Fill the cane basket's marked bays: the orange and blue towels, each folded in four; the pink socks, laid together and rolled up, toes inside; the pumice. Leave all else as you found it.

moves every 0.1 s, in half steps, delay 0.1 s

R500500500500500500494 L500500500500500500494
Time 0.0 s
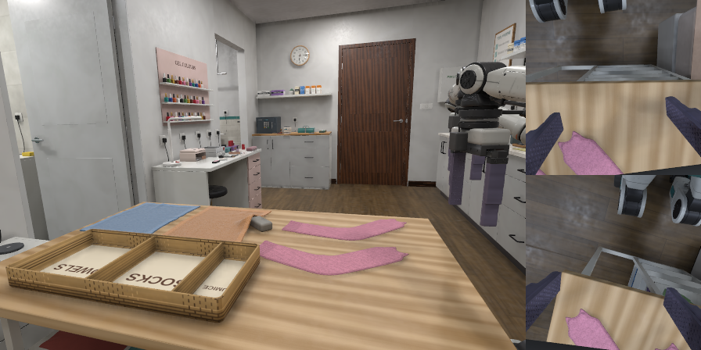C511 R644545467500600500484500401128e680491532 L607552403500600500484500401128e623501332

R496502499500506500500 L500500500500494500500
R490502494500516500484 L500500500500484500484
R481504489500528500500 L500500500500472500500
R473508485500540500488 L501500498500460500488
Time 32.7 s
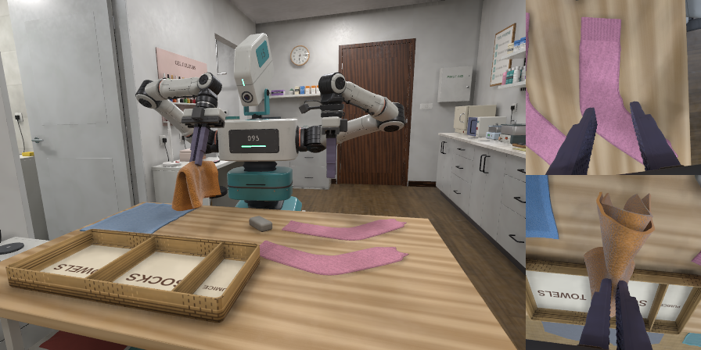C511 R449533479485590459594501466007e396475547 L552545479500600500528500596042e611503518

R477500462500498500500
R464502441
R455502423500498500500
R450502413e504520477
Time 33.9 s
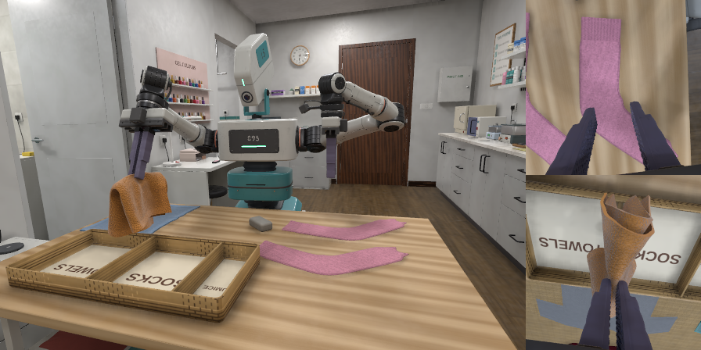C511 R421533433487591459595500470007e406489529 L552545479500600500528500596042e611503518

R468522445
R472538453497498500500
R475556471
R478572492
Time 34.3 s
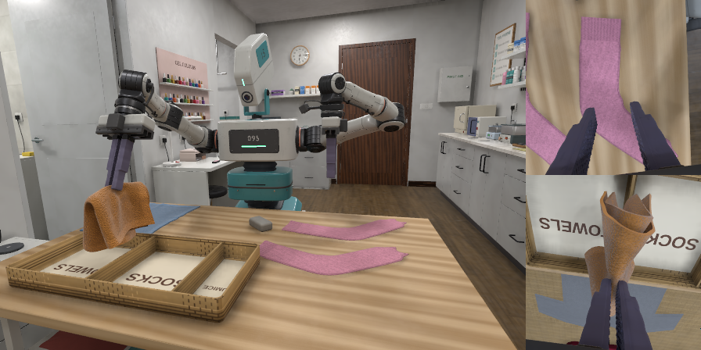C511 R413538421488591459596500471007e421498520 L552545479500600500528500596042e611503518

R464570506
R449562514
R441554518
R436552520
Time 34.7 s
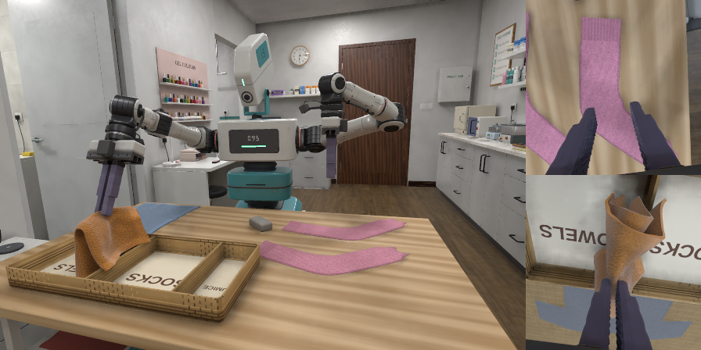C511 R405553421487590459596500471007e407503523 L552545479500600500528500596042e611503518

R436554520
R438556518
R441556518
R443556518
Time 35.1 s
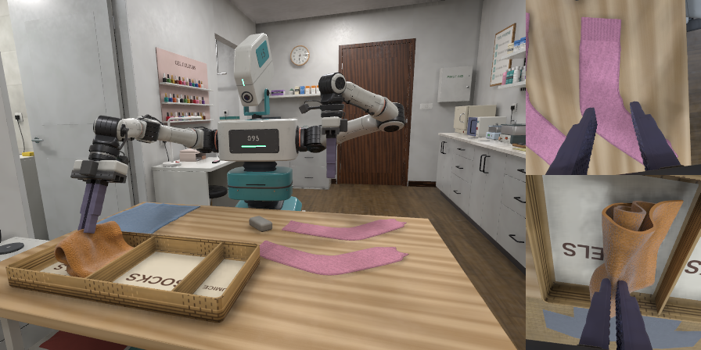C511 R391565425488590458596500471007e395507528 L552545479500600500528500596042e611503518

R452548514
R460540511
R468532510
R472528508499500502535
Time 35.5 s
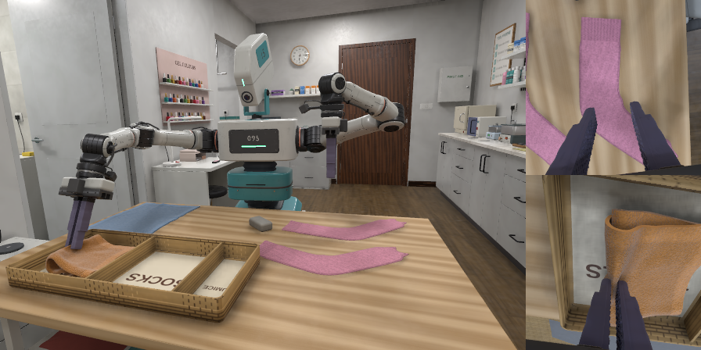C511 R380576428488590458596500471007e389513532 L552545479500600500528500596042e611503518

R483516504
hold
hold
R500496500
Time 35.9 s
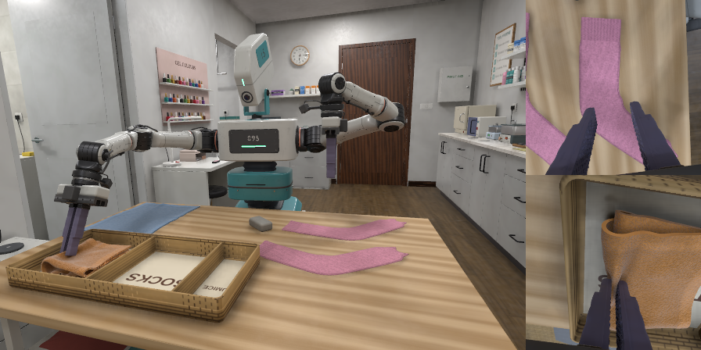C511 R376580430487590458596500471007e387515533 L552545479500600500528500596042e611503518

hold
hold
hold
hold
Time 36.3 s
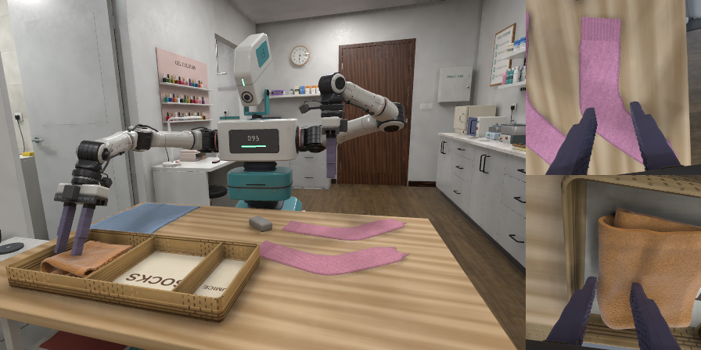C511 R376579430487590458596500471042e387515533 L552545479500600500528500596042e611503518

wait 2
R504482508e495482506
R506458518501498498500e488468514 L497500500
R506434534501500498500 L490500502502500501500
R507426548503506497500 L476504506502502504500
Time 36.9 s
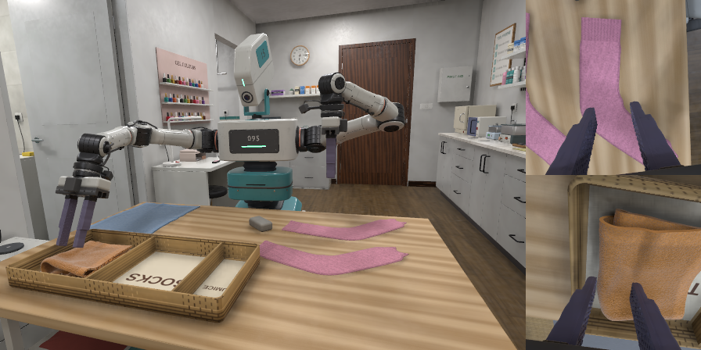C511 R377573432488590458596500472042e386511535 L552545479500600500528500596042e611503518

R501446564504518495500 L440512515502502507500
R491472576506528492500 L407516524502500510500
R484494578506532490500 L392518526504500511500e459486465
R485502576506534490500 L390520528504502511500e454488464
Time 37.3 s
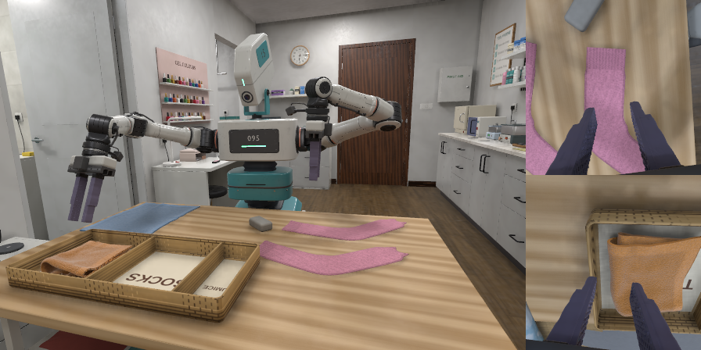C511 R376563447485592463590497457042e378503545 L536547483495600502528500596042e607502514

R487506575506536490500 L392520526503502513500e452492464
R485506574506536490500 L392518526504502514500e449496465
R487506575506536490500 L389518527504500514500e443494465
R487506575507538488500 L390518525504500514500e439496467
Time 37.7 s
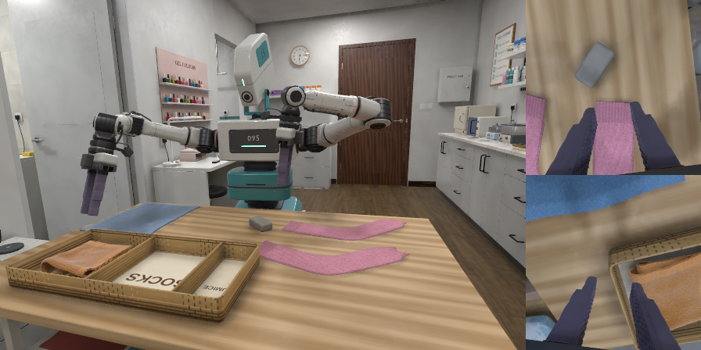C511 R374564463483594470575492434042e371502556 L512552489486599505530499595042e595499505

R488506573507538488500 L392518526504502514500e438502468
R488506573506538490500 L392518526504502514500e435502472
R488504573508538491500 L390518525504500514500
R488504573507536488500 L390518525504500514500
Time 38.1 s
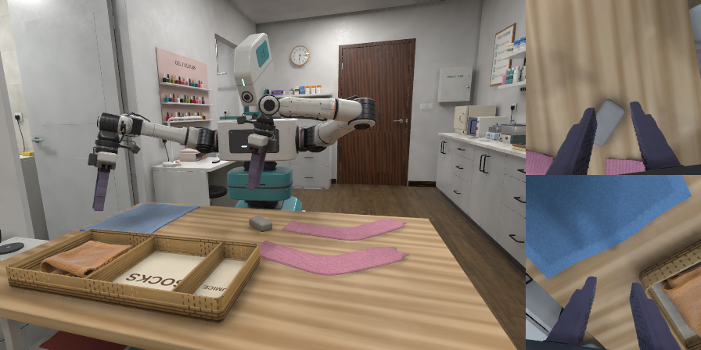C511 R371565480484596479552490415042e367503566 L488556496477597508531499595042e580499498

R488506573507536488500 L392518526503502515500
R488504573506538490500 L392518526501502514500
R489504575506538490500 L391516524503500513500
R488506573506536490500 L391516524504500514500
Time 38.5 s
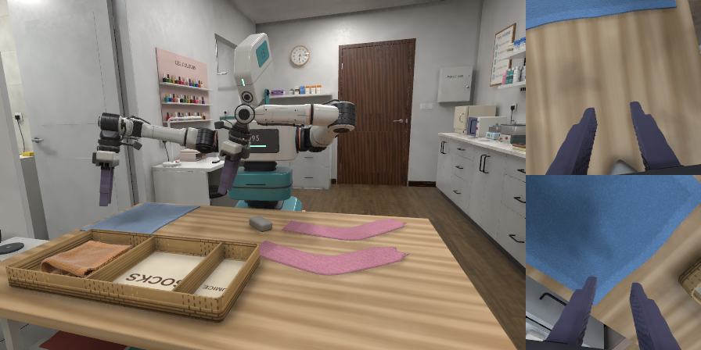C511 R368566496487598487525491404042e363507577 L464560502468594511532499595042e563501494

R488506573508536491500 L390518525504500514500e423512498
R491504573509536489500 L391518524501500514500
R491504573506536490500 L391516524501500514500
R489504572506534490500 L393516525504502514500
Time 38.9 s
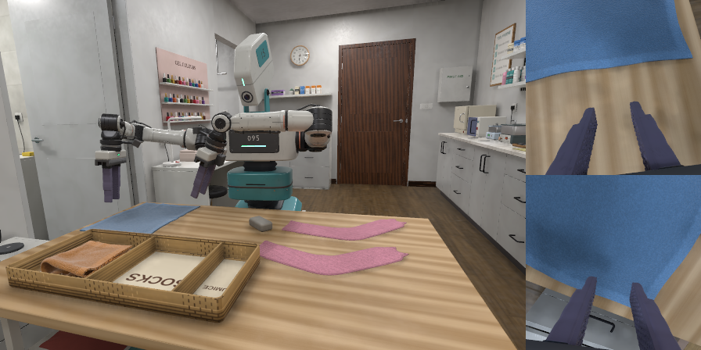C511 R366567513493600495496495400042e360512588 L440564508460591514532499595042e544504493

R489504569505532491500 L395516522503502513500
R491504563506530492497 L402516520503500513497
R492502550505522494500 L425512515501500511500
R496502533504514495500 L448508509
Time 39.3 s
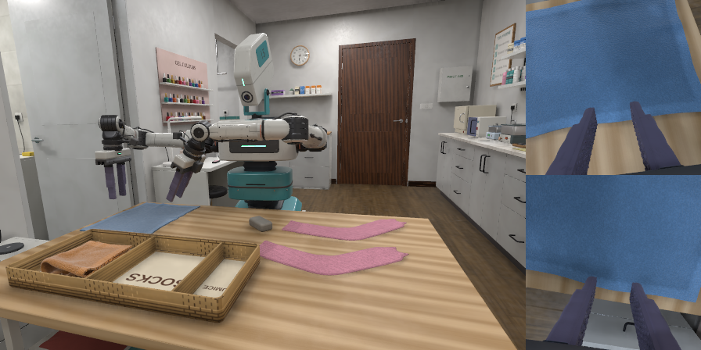C511 R364568528499600499473499404042e360520599 L418567514453586518533499594042e527510497

R499502517503508497500 L475504502499500504500
hold
hold
hold
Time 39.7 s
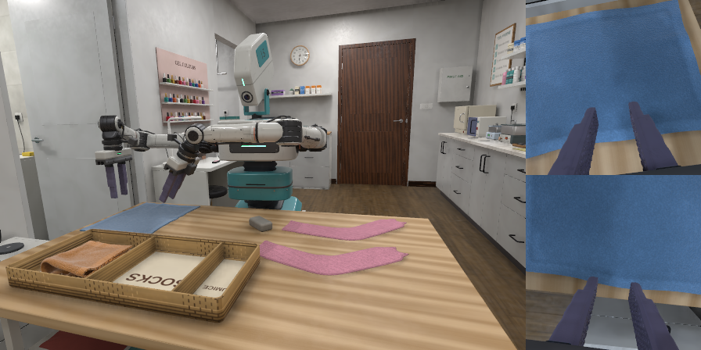C511 R364568531500600500468501405039e360522603 L413568515450585518533500594039e522512499

L500500500
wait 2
R501516498 L498516499
R501536498 L500534497500498500500
R503554497499500502500 L498550496
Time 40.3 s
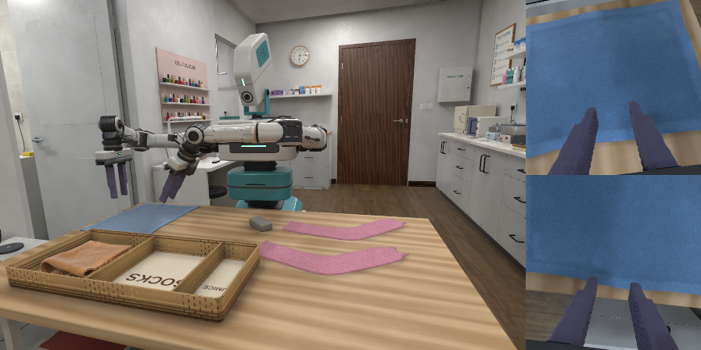C511 R364570531500600501468501405039e360522603 L413569515450585517533500594039e522512499

R504562495 L500556494500498500500
R503552497 L500548497
R501538498 L501536498
R501530498 L500528500
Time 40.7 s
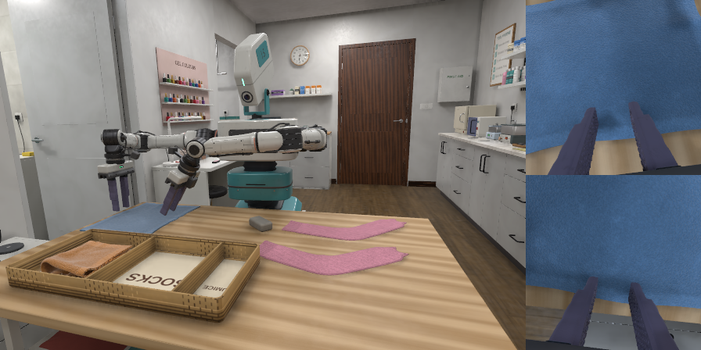C511 R364582530500600500468500405039e360524604 L413580514450585517532500595039e521518498

R501524498500500500491 L500526500500498500491
R501514498 L498514499
R501504498500500500490 L497504500500500500490
R503504500
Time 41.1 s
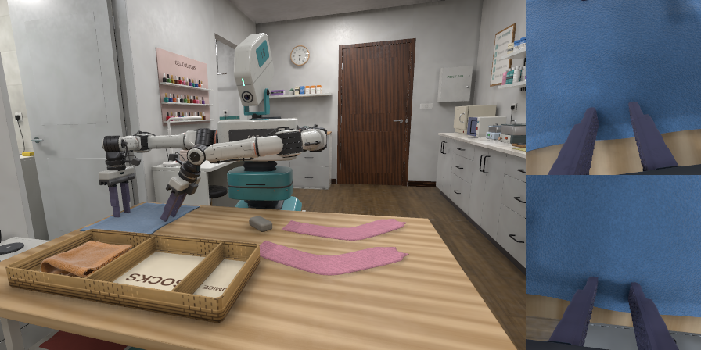C511 R365586530499600500468500405039e360524604 L413585514450585516531500595039e521520498

L497504500501500498490
R503504500498500499490 L497504500501500498490
R504504498498500499490 L496504502498500499490
R504502498500500500490 L496504502498500499490
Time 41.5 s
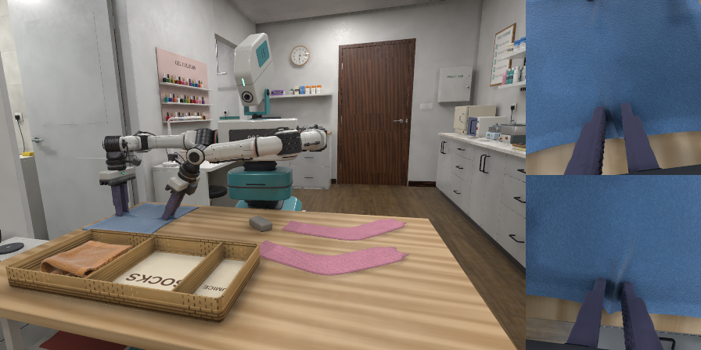C511 R365586530499600500468500405020e361524605 L412585514450585517531499595019e521521498

R503502500501500498490 L497504500500500500494
R500504500501500498495 L500504500500500500495
R499504502
L503504500
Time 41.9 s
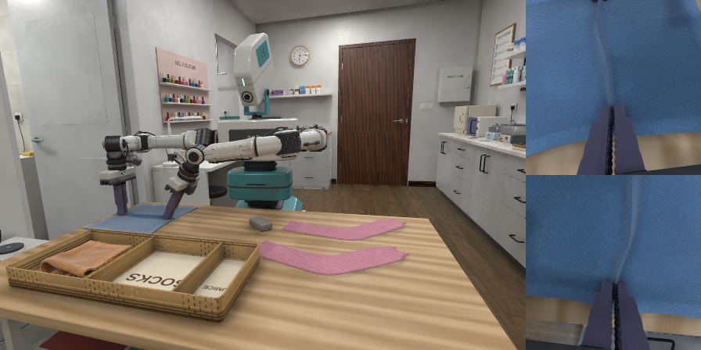C511 R365586529500600500468500405005e360524604 L412585514450585516531500595004e520520498

R496500502 L503500500
R496486502 L504488498501500498490
R499466502500500500490 L504470498
R502440501 L506444500
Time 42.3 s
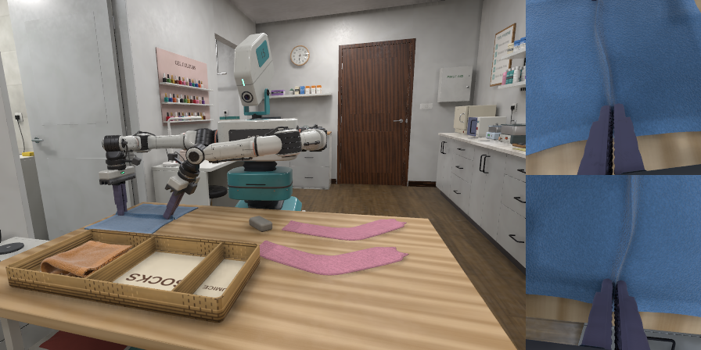C511 R365585530500600500468500405005e361524604 L412584514450585517531500595003e521520498

R506420502 L512426502
R517412504 L521418502
R529410506 L530414504
R536412507 L537412505
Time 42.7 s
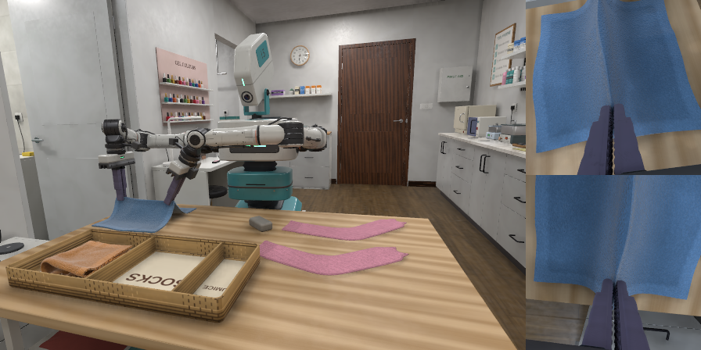C511 R367569530500600499468499405004e360522603 L415569514450585517531500595003e524512498

R543416508e499466476 L543414508e518474497
R556428508 L555426509e551454496
R570436510500498500500 L569442511
R583464513 L585464514500498500500
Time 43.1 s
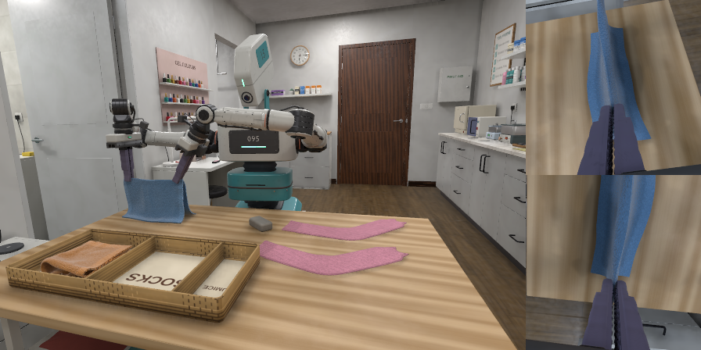C511 R376552531500600499468499405004e360516598 L425551516451585516531500595003e532503496

R589492512501496498500 L591488516501496498500
R588500511501496498500 L588494517
R582502509501496498500 L581496516501498498500
R563502506 L562498510
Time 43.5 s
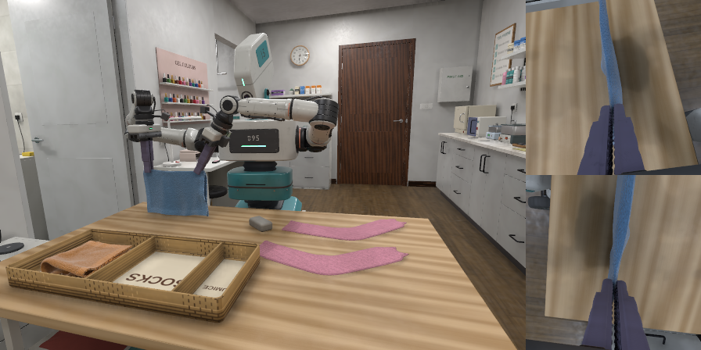C511 R395547534499600500470499405004e361509594 L444546519449585515529500596003e551498494

R541502504 L542500506
R520502501 L520500504
R507502501 L507500501498498499500
hold
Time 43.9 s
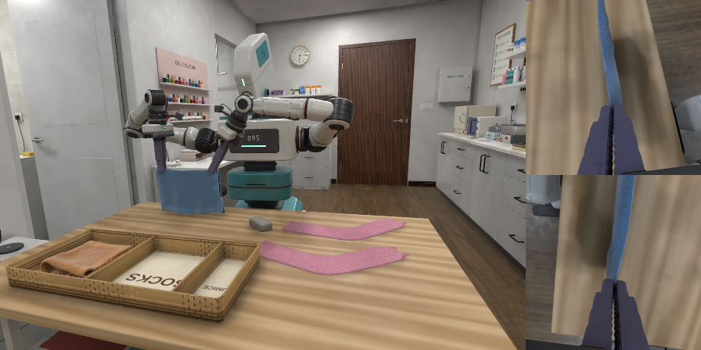C511 R405547535499600500471500404004e362505590 L454545520450585516529499596003e560499494

hold
hold
hold
hold
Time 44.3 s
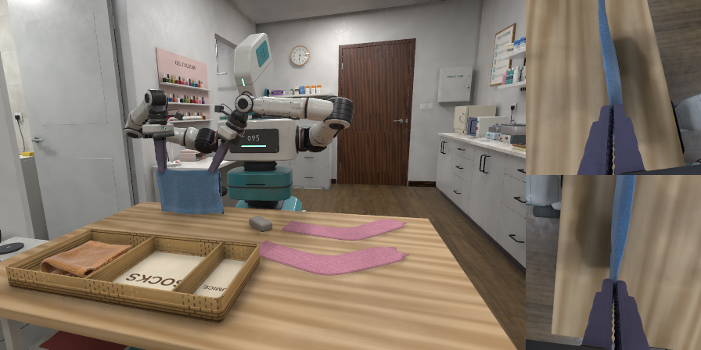C511 R405547535500600500471500404004e362505590 L454545520450585515528500596003e561498494

R496506483 L494506485
R490514465 L490514465
R484526447500498500500 L485526446
R482534435 L482534435
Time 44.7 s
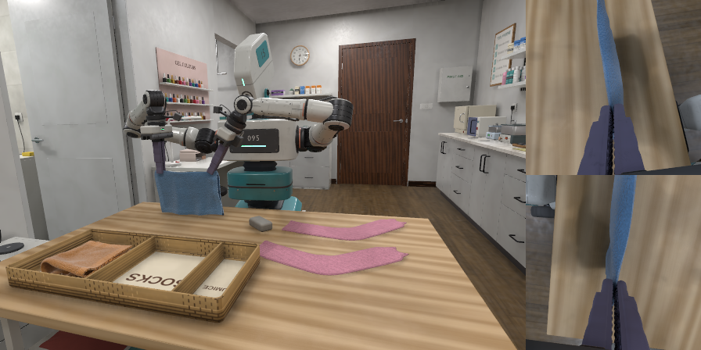C511 R404548531500600500471500404004e362505588 L453547517450585515528500596003e560500494

R478540429 L480542431e488526493
R478546429e508488465 L481546429
R480550431e508492462 L481550432
R481552432e508500460 L481554432
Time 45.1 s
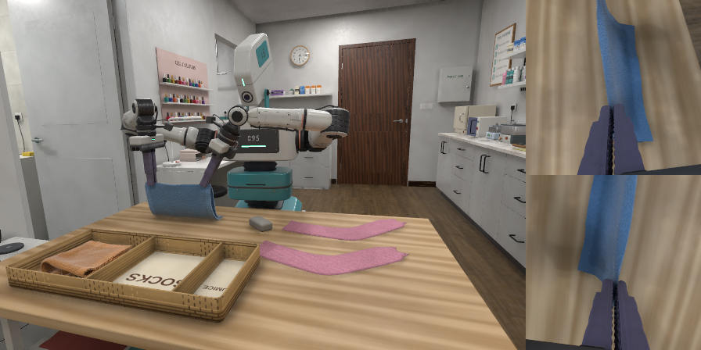C511 R400557517500600501472501404004e363503580 L448556502450585515528499596003e557506492

R480556434e509504458 L482556435
R480558436e510504457 L482556438
R482558438 L483556436
R482558438 L483556436
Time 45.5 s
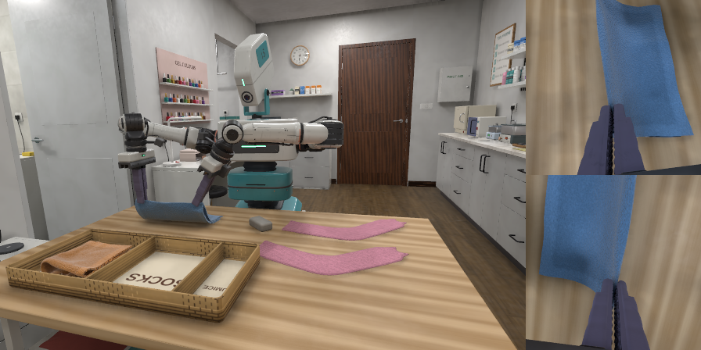C511 R395569502500600501472501404004e365503570 L444568488450585515528499596003e552515491

R482556438 L483556439
R482550441 L485552443
R486538454 L489540454
R490526468499500502538 L491526467500500500538
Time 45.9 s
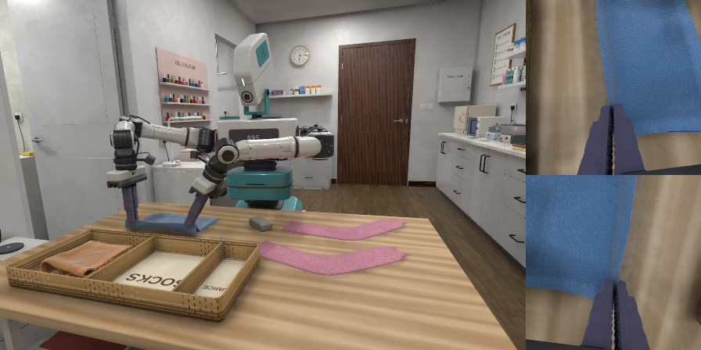C511 R391582489500600501472501404004e369506560 L440580475450585515528499596003e544523491

R496512483 L496510483
R498502493
L500500497497498500500
R500498500 L500498497
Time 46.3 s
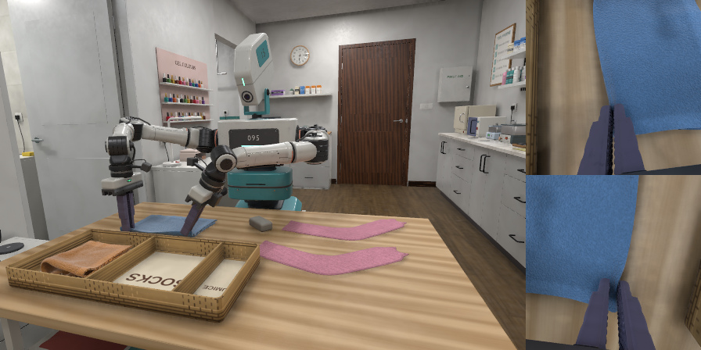C511 R390585485499600501471500404022e370507556 L439583470450585516529499596004e541525491

hold
hold
hold
hold
hold
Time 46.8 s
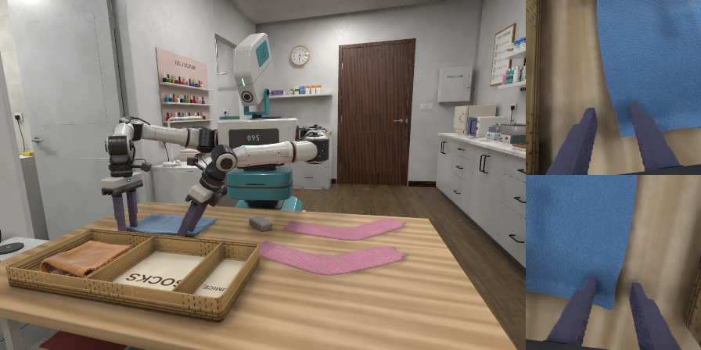C511 R390584485499600500472500404042e370507556 L439583470450585515528500596041e542525491

R500478500498500499500 L499478502
R502458501498498499500 L503456503
R506444505499492502500 L526438503500500497500
R510444506498482506500e505472507 L551434504498502493500
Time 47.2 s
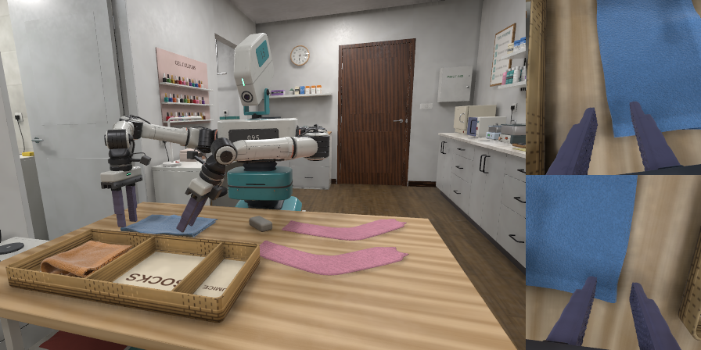C511 R390578485500600499473499404042e370506557 L440577470450585515528500596041e542523491

R519460508496472507500 L579448506496502489500
R522482511495466509500 L599468507497500487500
R522494511494462510500 L610476506499500486500
R524494512493460512500 L611478507497500485500
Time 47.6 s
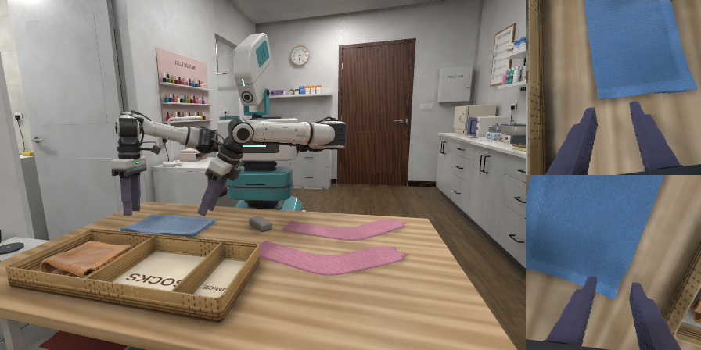C511 R394571487494600495495495400042e370501559 L459567471457589512528500596041e555514491

R525494511493460512500 L610478509497500485500
R524494509495458512500 L610478509497500485500e571472518
R524494509495458512500 L611478507497502485500
R525492511494458510503 L611476507497502485500
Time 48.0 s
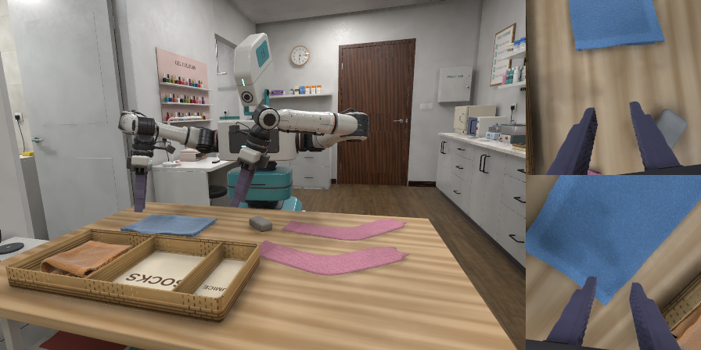C511 R400570489487598487528491404042e369501562 L483561473467594509528500596041e573509493

R526492509493458512500e498492512 L611476507497500485500
R526494509494458513500e498488512 L611476507497500485500
R525494511495458512500 L611478507497500485500
R525494511494458510500 L610478509497500485500
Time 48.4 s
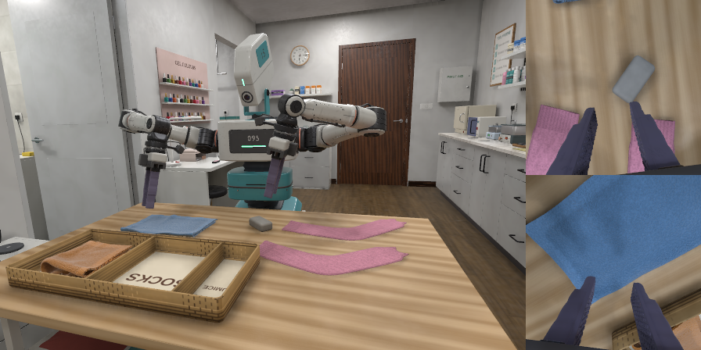C511 R406568491484596477558491419045e369499564 L508556474477597506528500596041e589506500

R526492509493458512500 L609476508497500485500
R526492509493460512500 L610476506497500485500e552490541
R526494509494460510500 L613476506497500485500
R528494510495460512500 L611476507497502485500
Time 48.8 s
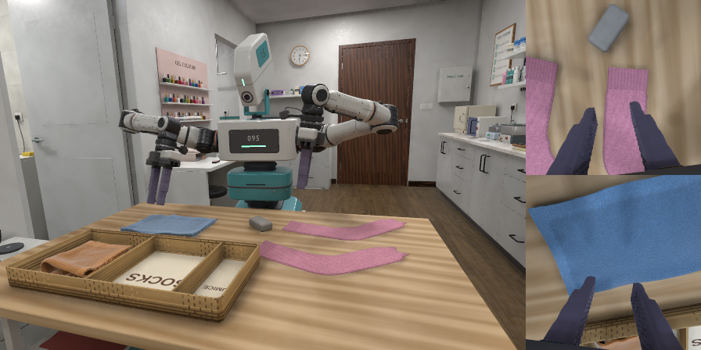C511 R411567493484593467581493442045e368500567 L532551476487599503528500596041e602504509

R528494510495464512500 L606476508497502485500
R525494508495468509500 L597478506497500485500
R518494507496474507500 L576482503497500487500
R513496506497482503500 L553488503499500492500
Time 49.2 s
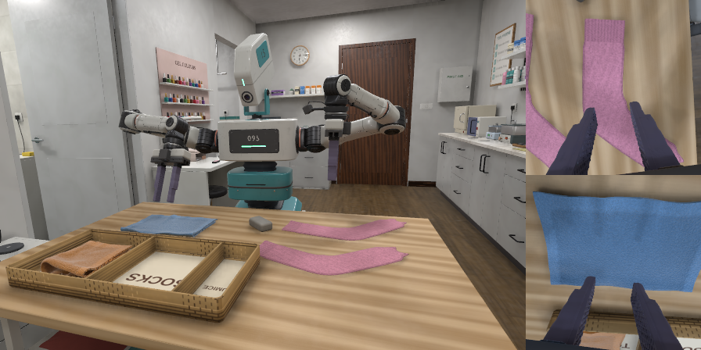C511 R417565495487590459594498466045e367500569 L554546477497600501528500596041e612505518

R506500502499492502500 L527494502
R502500501 L508498499
hold
R500500500
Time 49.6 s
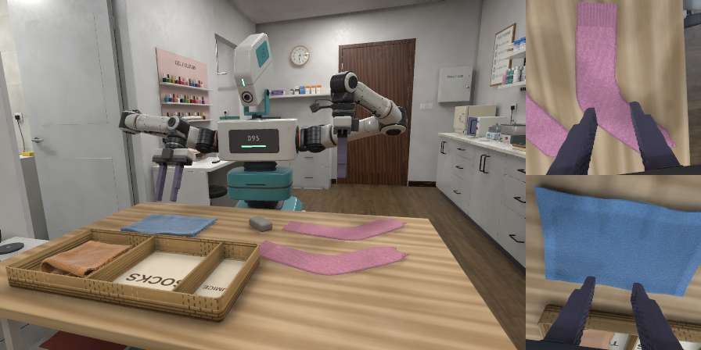C511 R418565496488590458596500472045e366500569 L560545478500600500528500596041e614506520

R498504499500500500500
R498522496497500500500
R498542493496500502500e497512495
R496558492493500502500e499514492
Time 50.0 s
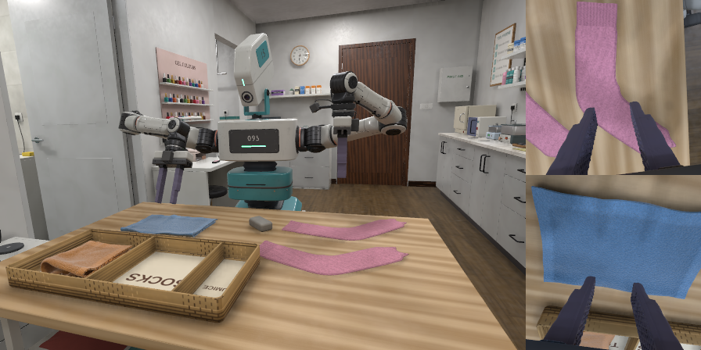C511 R418568495487589457596500471045e366501569 L560545478500600501528499596041e614506520

R496566489493500502500
R496556492494500500500
R498540496
R498530499
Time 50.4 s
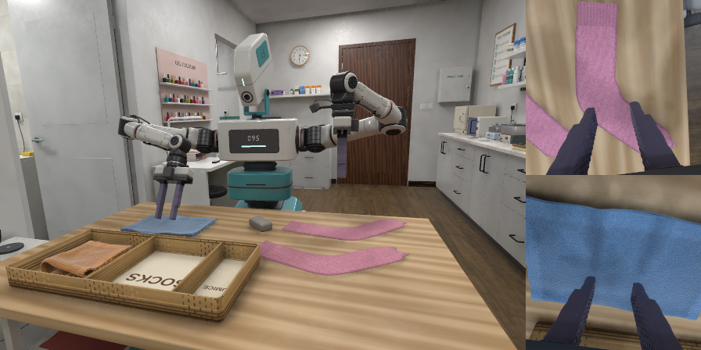C511 R417581493486587453596500472045e366505567 L559545478500600501528499596041e614506520

R500528500499500502489
R502516501
R500506503500500500490
R500506503
